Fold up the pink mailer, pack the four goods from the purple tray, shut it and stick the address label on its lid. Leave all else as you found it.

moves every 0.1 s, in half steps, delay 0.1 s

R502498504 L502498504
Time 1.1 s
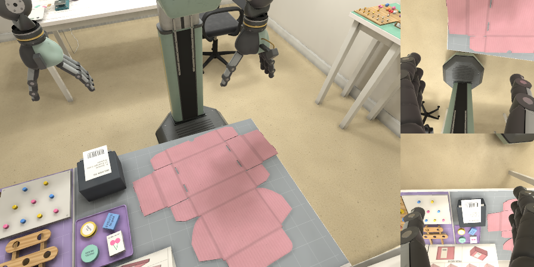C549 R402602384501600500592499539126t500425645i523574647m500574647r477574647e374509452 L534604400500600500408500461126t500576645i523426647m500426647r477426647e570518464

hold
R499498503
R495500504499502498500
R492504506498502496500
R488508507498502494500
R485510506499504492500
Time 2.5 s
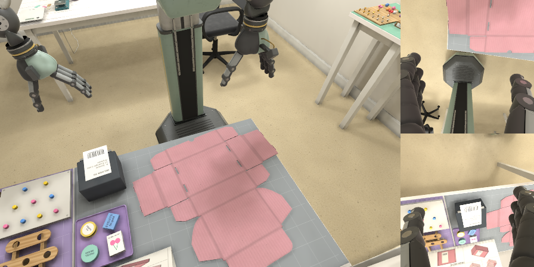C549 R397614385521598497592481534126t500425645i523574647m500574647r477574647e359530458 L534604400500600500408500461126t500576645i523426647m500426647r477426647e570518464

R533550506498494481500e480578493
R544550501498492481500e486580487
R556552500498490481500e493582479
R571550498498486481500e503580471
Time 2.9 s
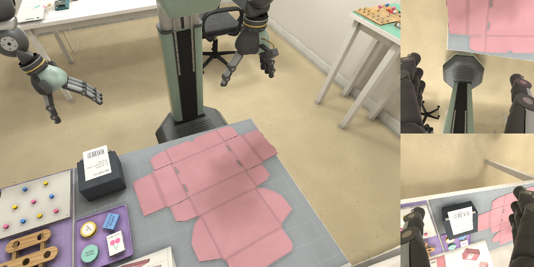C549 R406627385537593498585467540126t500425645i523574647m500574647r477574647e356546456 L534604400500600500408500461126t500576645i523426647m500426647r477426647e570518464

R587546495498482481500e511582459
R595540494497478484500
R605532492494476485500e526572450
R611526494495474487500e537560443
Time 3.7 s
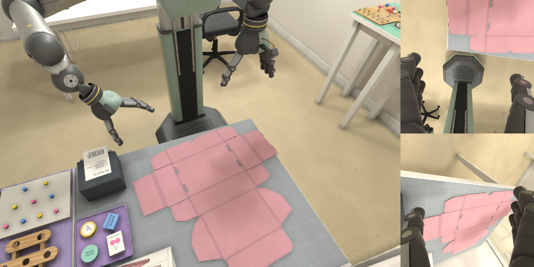C549 R450638382553584510558456569126t500425645i523574647m500574647r477574647e370571434 L534604400500600500408500461126t500576645i523426647m500426647r477426647e570518464

R611492516491466499500e568504434
R604488521490466502500e569492438
R590486522491468504500e567478443
R580486525490468507500e570470444
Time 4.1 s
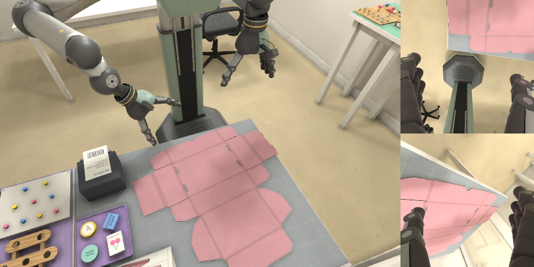C549 R475637386548586518535462586126t500425645i523574647m500574647r477574647e384569421 L534604400500600500408500461126t500576645i523426647m500426647r477426647e570518464

R564486523489470509500e564466455
R557484521488470512500e567458458
R544484516488472514500e566452465
R533484512487474514500e559448470
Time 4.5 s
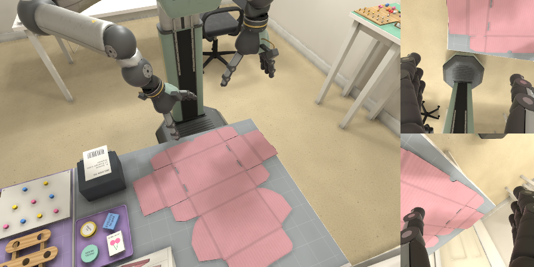C549 R487634390536591520518472594126t500425645i523574647m500574647r477574647e397560412 L534604400500600500408500461126t500576645i523426647m500426647r477426647e570518464

R523486508487478514500e554446479
R515484504486480517500e556446483
R508482499486482517500e549448488
R505482496487484516500e544448492
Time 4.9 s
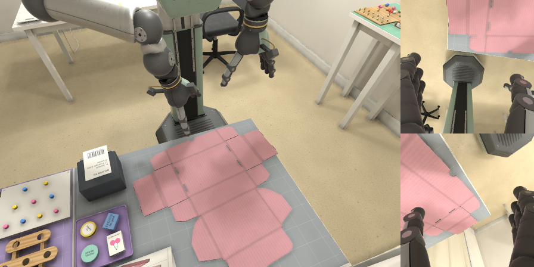C549 R490631390522596515505484599126t500425645i523574647m500574647r477574647e408548409 L534604400500600500408500461126t500576645i523426647m500426647r477426647e570518464

R499484494487488514500e540452496
R496482491488490514500e534458498
R494484492488490514500e535460500
R494484492489492511500e529464503
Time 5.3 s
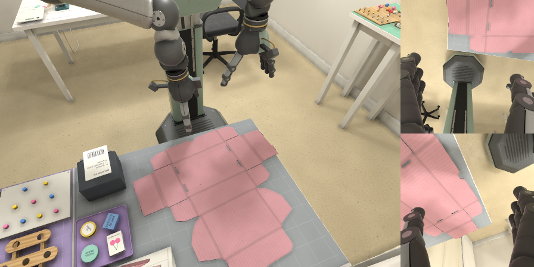C549 R489629388512599508499492600126t500425645i523574647m500574647r477574647e415538408 L534604400500600500408500461126t500576645i523426647m500426647r477426647e570518464

R494486492491494510500e525470502
R493488494492496508500e520478502
R494490496494498507500e516484502
R497492499e509492501
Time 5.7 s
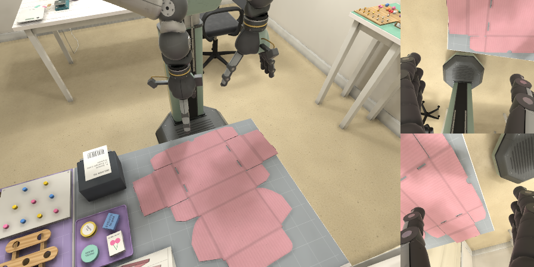C549 R488626386505600502495498600126t500425645i523574647m500574647r477574647e418533409 L534604400500600500408500461126t500576645i523426647m500426647r477426647e570518464

Re508496499
R501498502
hold
hold
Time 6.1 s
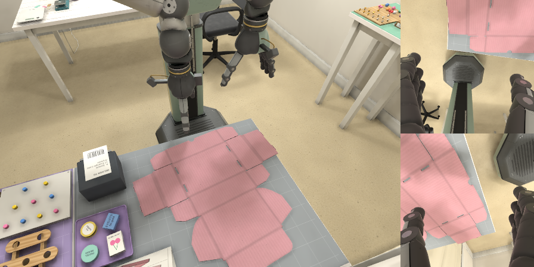C549 R487626385504600502495498600126t500425645i523574647m500574647r477574647e419532409 L534604400500600500408500461126t500576645i523426647m500426647r477426647e570518464

hold
hold
hold
R501496506
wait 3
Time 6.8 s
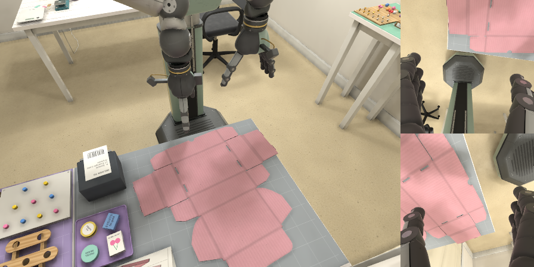C549 R487626386504600502495498600126t500425645i523574647m500574647r477574647e418532409 L534604400500600500408500461126t500576645i523426647m500426647r477426647e570518464

B502499501
B509494502
B520488504
B530482506
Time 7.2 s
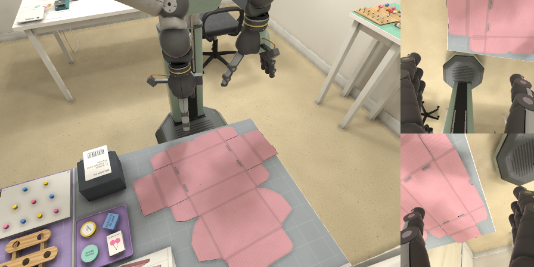C549 R488625381504600501494499600126t500425645i523574647m500574647r477574647e419532405 L535604395500600499408500460126t500576645i523426647m500426647r477426647e570518460

B539477508
B544473509
B547471510
B548471510
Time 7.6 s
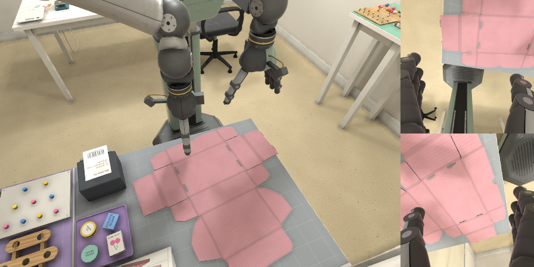C549 R489626357504600502492498600126t500425645i523574647m500574647r477574647e419532382 L535605373500600500409500458126t500576645i523426647m500426647r477426647e568519441

B546472510
B541475509
B535479508
B527484506
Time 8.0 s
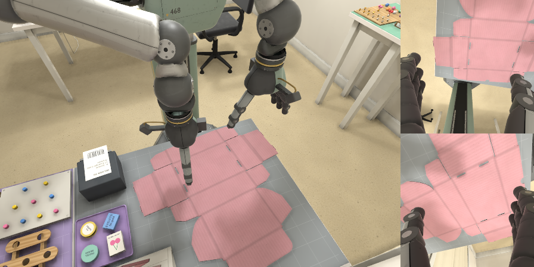C549 R491626337504600503489498599126t500425645i523574647m500574647r477574647e420532359 L536605354500600500410500456126t500576645i523426647m500426647r477426647e568518423

B517490503
hold
hold
hold
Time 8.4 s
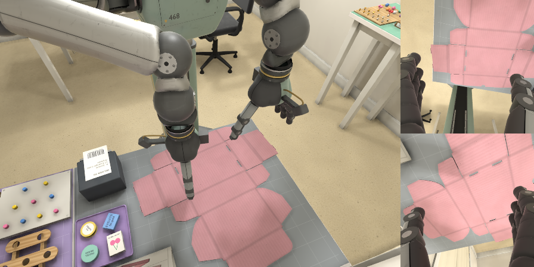C549 R491626335504600502489498599126t500425645i523574647m500574647r477574647e420532354 L536604352500600500410500455126t500576645i523426647m500426647r477426647e569518419

hold
hold
hold
hold
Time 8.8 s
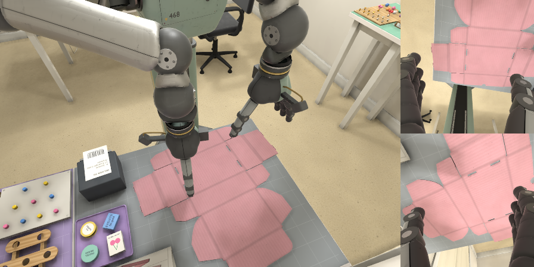C549 R491626334504600502489498599126t500425645i523574647m500574647r477574647e420532354 L536604352500600500411500455126t500576645i523426647m500426647r477426647e568518418

hold
hold
hold
R530518505498484501500 L500514522499484503500t500498500i500502500m500502500r500502500e519500509
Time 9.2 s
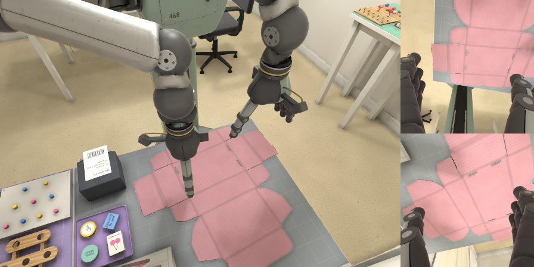C549 R491625335504600502489498599126t500425645i523574647m500574647r477574647e420532354 L536604352500600500411500455126t500576645i523426647m500426647r477426647e568518418

R561538505497468503500 L498530542498470505500t500495500i500505500m500505500r500505500e543506519
R577546506496462506500 L501536554497464508500t500491500i500508500m500508500r500508500e557518521
R573544508497466503500 L503536553497464508500t500490500i500510500m500510500r500510500
R555556507496472502500 L498534551497464508500t500490500i500511500m500511500r500511500
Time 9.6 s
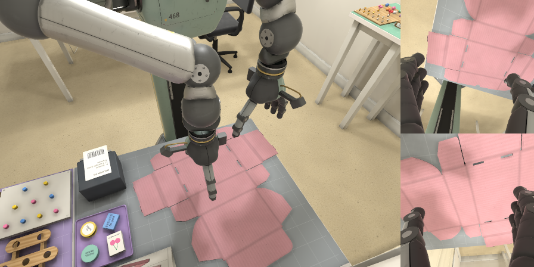C549 R505635335501600501465499594126t500425645i523574647m500574647r477574647e438535352 L537612362496600497424495435116t500568645i523434647m500434647r477434647e579521423

R537570506496480502500 L493532549499464507500t500492500i500511500m500511500r500511500
R519588503498488501500 L493534551499464507500t500493500i500511500m500511500r500511500
R505594502 L496536552498462505500t500494500i500511500m500511500r500511500
R499560503 L500536550498462505500t500494500i500511500m500511500r500511500
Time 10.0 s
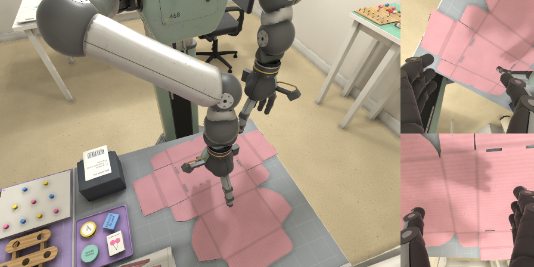C549 R510655336499600500455499589126t500425645i523574647m500574647r477574647e447546351 L536620373492599493448490415092t500558646i523449647m500449647r477449647e590528428

R499518503 L497534549499464507500t500493500i500511500m500511500r500511500
L496534552497464508500t500492499i500511500m500511500r500511500
L497532549496464506500t500491499i500505500m500505500r500505500
L498534551499464507500t500490500i500505500m500505500r500505500
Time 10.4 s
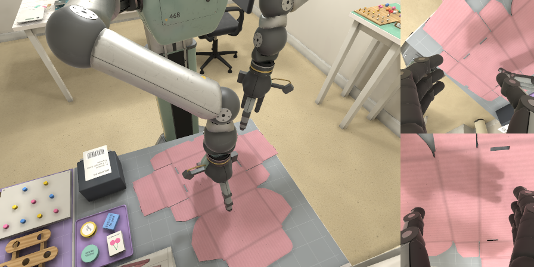C549 R510655336500600500455500590126t500425645i523574647m500574647r477574647e447548351 L535628383489599488474486405073t500550645i523459647m500459647r477459647e598535432

L497536549499464507500t500490500e525528518
L495536550499464507500t500501500i500501500m500501500r500501500e525532518
L496536552499464507500t500493499i500505499m500505499r500505499e525542518
L497534549498464505500t500500499i500501500m500501500r500501500
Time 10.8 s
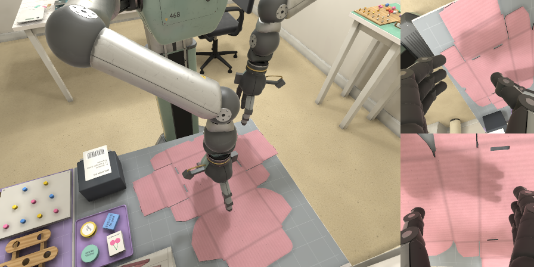C549 R510655336500600500456500590126t500425645i523574647m500574647r477574647e447547351 L534636394488598484501484401065t500545645i523462646m500462646r477462646e604542437

L497534549498464505500t500496500
L495534550496464506500t500496500i500501500m500501500r500501500
L495534550496464506500t500485499i500507499m500507499r500507499
L495534550499464507500t500499500i500499500m500499500r500499500
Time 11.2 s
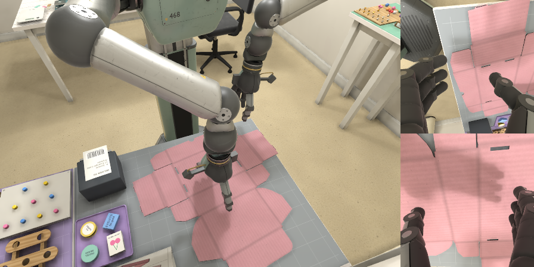C549 R510655336500600500456500590126t500425645i523574647m500574647r477574647e447547351 L534644404488597478529482406054t500537645i523465646m500465646r477466646e607549439

L493538551499466507500t500498500i500499500m500499500r500499500
L480548550498474505500t500504500i500496500m500496500r500496500
L467554545499486503500t500502500i500498500m500498500r500498500
L474536526500494500500
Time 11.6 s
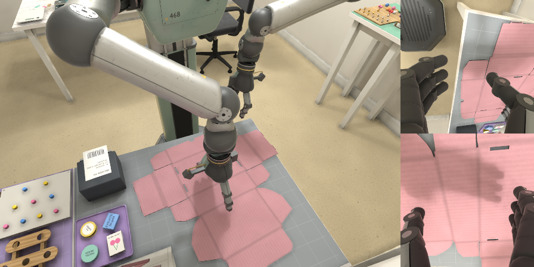C549 R510655336500600500456500590126t500425645i523574647m500574647r477574647e447547351 L529654413488596476544483412059t500539645i523462646m500462646r477462646e607559437

L489512509
hold
hold
hold
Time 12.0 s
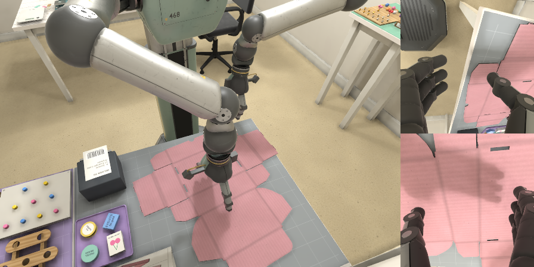C549 R510655336500600500456500590126t500425645i523574647m500574647r477574647e447547351 L529655414489596475544483412059t500539645i523462646m500462646r477462646e605561436

hold
R498498501
R497498499 L498496501
hold
L499498503
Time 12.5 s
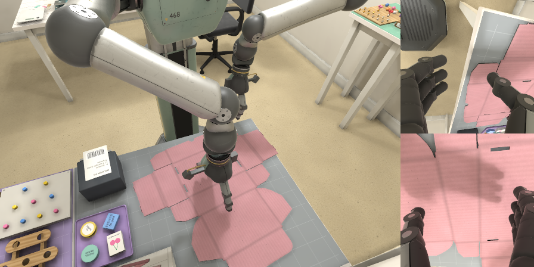C549 R510655335500600500456500590126t500425645i523574647m500574647r477574647e447547351 L529655414489596475544483412059t500539645i523462646m500462646r477462646e605560436

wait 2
R503528503
R505554502
R503554503
R501536502
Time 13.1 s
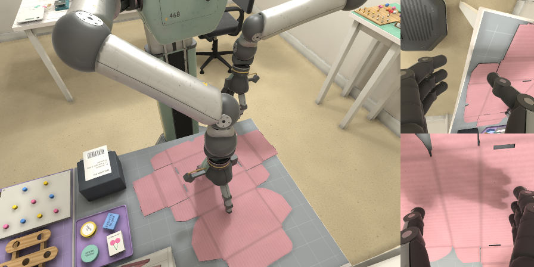C549 R511664336500600500456500590126t500425645i523574647m500574647r477574647e450553351 L529655414489596476544483412059t500539645i523462646m500462646r477462646e605561436

R499516503
R500510504
R513510514e519504505
R527510528
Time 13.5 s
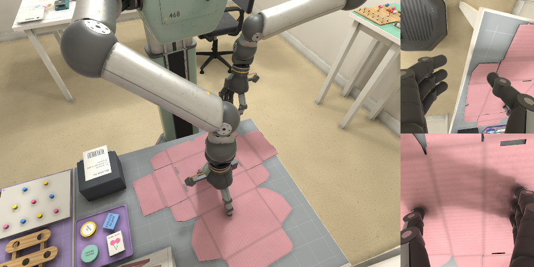C549 R511665335500600500456500590126t500424645i523574646m500575646r477575646e451553351 L529655414489596475544483412059t500539645i523462646m500462646r477462646e605561436

R537510536
R538510538
R541510539m500499501r500498501
R537510536
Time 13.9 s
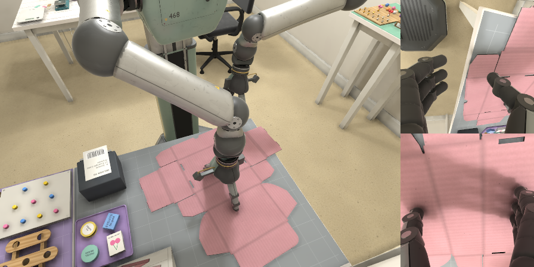C549 R520665342499600500456500590126t500423644i523575646m500575646r477575646e457554353 L529655414489596475544483412059t500539645i523462646m500462646r477462646e605561436

R537510536t500502501i500499501m500498501
R537510536
R540510537t500503501
R540510537i500498500r500497501
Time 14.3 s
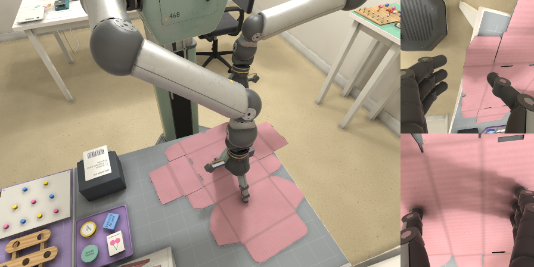C549 R526665348499600500455499590126t500422644i523575647m500575646r477575646e464555355 L529655414489596475544483412059t500539645i523462646m500462646r477462646e605561436

R537510536
R535510535t500504502m500497501
R521514524i500498501
R507518510t500505503r500497502
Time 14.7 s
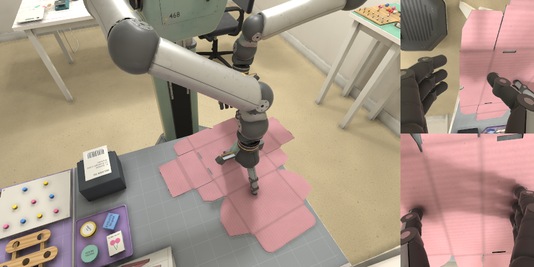C549 R534665354499600501455499590126t500422644i523574646m500575646r477575646e470557358 L529655414489596475544483412059t500539645i523462646m500462646r477462646e605561436

Rr500496502
Rt500506503m500496501
Ri500497501
Rt500506502r500495502
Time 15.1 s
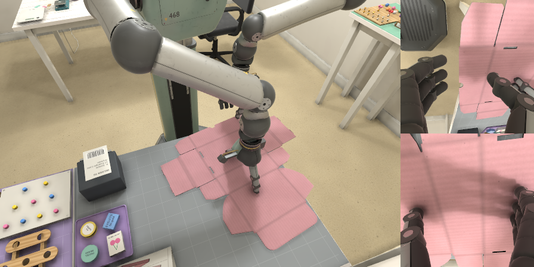C549 R534665354500600500455500590126t500423645i523575646m500575646r477575646e470557358 L529655414489596475544483412059t500539645i523462646m500462646r477462646e605561436

L500502500499500498500
Rt500507502m500496502 L496520495494498492500e476512469
Rm500495502r500494502 L492540492487496486500e453526446
Ri500496502 L490550491487494484500e437534438
Rt500507503r500493502 L491548489487494484500
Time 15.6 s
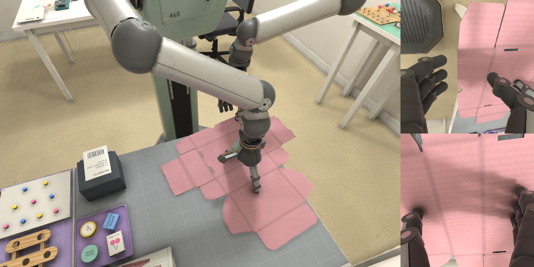C549 R534665354500600501455499590126t500423644i523575646m500575646r477576646e470557358 L528660412496595470544475414059t500539645i523462646m500462646r477462646e597565427

Rt500508503 L498532481488496488500
Rm500494503r500493503 L509514475
Rt500508504r500493503 L515496474
Rt500509504i500495502 L516482476
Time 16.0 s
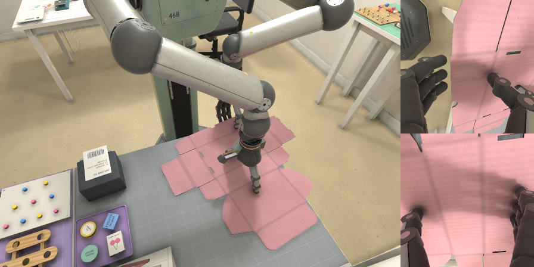C549 R534665354499600501455499590126t500423644i523575646m500575646r477575646e470557358 L529666407503593464545466417059t500539645i523462646m500462646r477461647e593568423

Rr500492503 L512466477503500501500
L512454477507500506500
Rm500494502 L516452471511500511500m500503500r500506500
Rt500510504r500492503 L519456464513500514500m500504500r500507500
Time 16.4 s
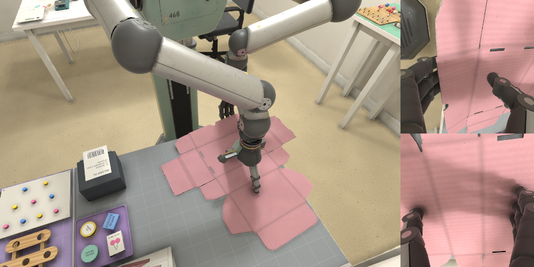C549 R534665354500600501456499590126t500423644i523574647m500575647r477575646e470557358 L532658403500595469545472415063t500539645i523461646m500459647r477457647e599561428

Ri500495502m500493502 L522464456513500514500i500502500m500505500r500509500
L525470452514500512500m500505500r500509500
L526478450512500508500m500506500r500510499
Rt500511504r500492503 L526488448507500506500e506482508
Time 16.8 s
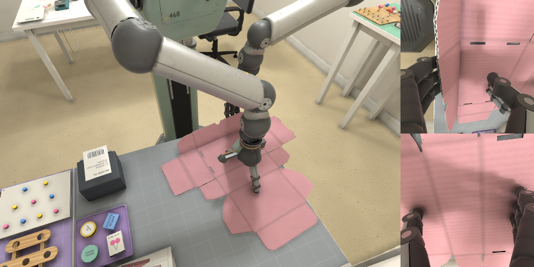C549 R534665354499600501456499590126t500423644i523574647m500574646r477575646e470557358 L536652394492597478547484413061t500539645i523461647m500461647r477461647e605557435

L527498447503500503500i500503500m500505500r500508499e500494500
L526508450503500501500e499506498
L524520455503500503500i500504500r500505500e495510493
Rt500512505m500493503 L521528458503500503500i500505500r500503500e494516492
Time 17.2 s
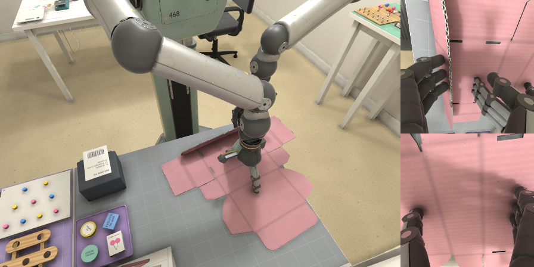C549 R534665354500600501456499590126t500423644i523574647m500574646r477575646e470557358 L541654384490598482547488412059t500539645i523459647m500462647r477466646e605556435

Rr500491504 L518532466503500503500r500499500e496520491
Rr500491503 L514530477i500509500m500505499r500497500
L499504503494498496500i500513500r500499500
L484472533486498493500i500516500m500510499
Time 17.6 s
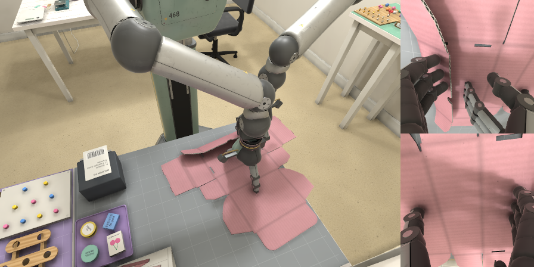C549 R534665354500600501455499590126t500424645i523573647m500573647r477573647e470557358 L542656382489598486547492412062t500539645i523455646m500459646r477463646e604557434

Rt500511504m500495502 L473452555i500516500r500499501
R499518503i500496501r500492503 L477442562492500501500m500503500r500499500
R504516494t500510503 L495440545495498509500m500498500r500499500
R509512485 L519440520497492514500m500496501
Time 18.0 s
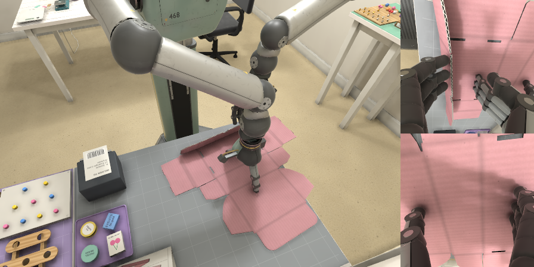C549 R534665353500600500456500590126t500427646i523574647m500574647r477574647e470557358 L539645393488597479548487413055t500539645i523469647m500466646r477462647e608552440

R515512474e522506510 L538458492502484519500i500497500
R519514464t500504501m500494502 L550480474508478523500i500493500
R520514459t500501500i500498501r500494502 L557490465508474525500i500492500
R517516458t500499500 L558490462507474525500m500499500
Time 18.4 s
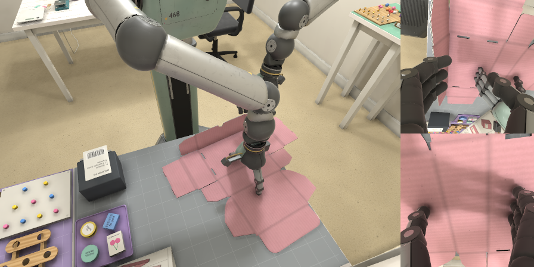C549 R538664348501600499456501590122t500433648i523572647m500572647r477572647e474557360 L547639390478595480560497420059t500539645i523466646m500463647r477462646e616552453

R517516458t500497499i500499501m500496501r500495502 L556490463507474525500
R514510461501502502500t500498498i500498500m500497500r500497500 L556490463507474525500e515506535
R501490476501514502500t500500498i500495500m500496500r500496500 L554492464506474524500
R483470492500528500500t500504498i500492499m500493499r500493499 L552492463508474523500
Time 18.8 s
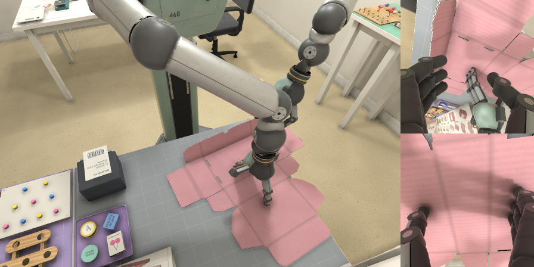C549 R541664340500600500457500590123t500431647i523572647m500571647r477572647e478558363 L560637382464591479573513433059t500539645i523462646m500462647r477462646e619554461

R476468506500534500500t500507498i500491499m500492499r500491499 L542494467508474525500
R476478515499536498500t500508499i500491499m500491499r500490499 L535496470508474523500
R474492522500536500500t500504501i500498500m500499500r500499500 L530502468508474523500
R476498521500536500500t500518503i500491502m500491502r500492502 L524506466509474522500
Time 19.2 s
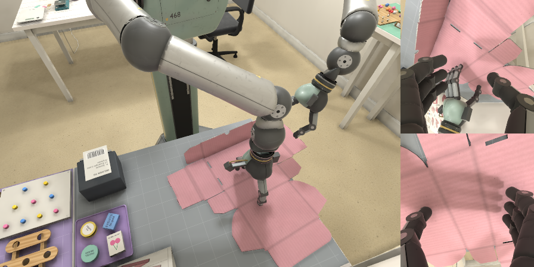C549 R537659341500600499481501598105t500438645i523560647m500561647r477560647e471556358 L569636374452585476581531450059t500539645i523462646m500462647r477462646e620558463

R477502518500536500500t500497500i500498500m500498500r500498500 L522510465509474522500
R479500518500534500500t500499499 L520510465509474522500
R477500518500534500500t500497498i500500499r500501499 L521510467509474522500
R477500523502536499500t500515500i500492501m500493501r500493501 L521510467510474524500
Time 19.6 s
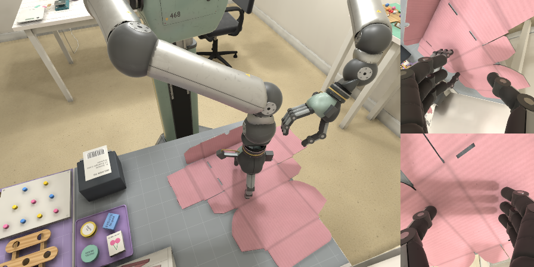C549 R533659346500600499511501599100t500440646i523557647m500558647r477558647e465558356 L575638365442577472581551472059t500539645i523462646m500462647r477462646e618563460

R476500521502536499500t500500499i500501500m500500499r500500499 L520510465510474524500
R477500518500534500500m500501500 L522512465509474522500
R478500520500536500500r500504499 L524512466509474522500
R476500521500536500500e484502494 L523512468509474522500
